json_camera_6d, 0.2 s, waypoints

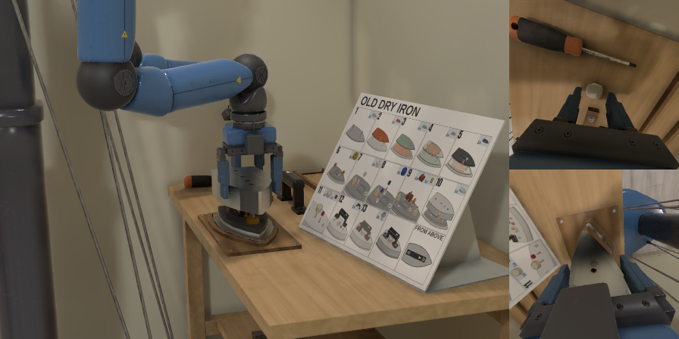R -8 38 1638, 2 97 22, -97 8 -25, 93. L -16 8 2035, 3 98 22, 94 -10 34, 46. Base. Camera 1296, -3 -98 -22
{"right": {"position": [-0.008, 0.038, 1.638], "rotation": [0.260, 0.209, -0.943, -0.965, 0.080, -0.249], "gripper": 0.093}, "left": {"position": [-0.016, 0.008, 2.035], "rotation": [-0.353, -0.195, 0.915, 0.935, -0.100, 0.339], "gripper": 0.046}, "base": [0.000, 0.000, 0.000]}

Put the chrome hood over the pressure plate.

{"right": {"position": [-0.007, 0.053, 1.641], "rotation": [0.260, 0.212, -0.942, -0.965, 0.088, -0.247], "gripper": 0.082}, "left": {"position": [-0.016, 0.008, 2.035], "rotation": [-0.353, -0.195, 0.915, 0.935, -0.100, 0.339], "gripper": 0.046}, "base": [0.000, 0.000, 0.000]}
